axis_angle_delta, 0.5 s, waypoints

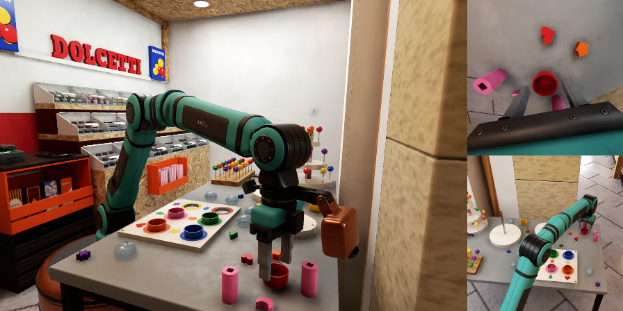R 974 -128 820, 0 0 -100, 0 100 0, 64. Camera 1222 -545 1101, -64 75 -15, 76 65 1

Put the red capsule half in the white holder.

position: 0.0 0.0 -1.3; rotation: -0.01 1.00 0.01 0.2
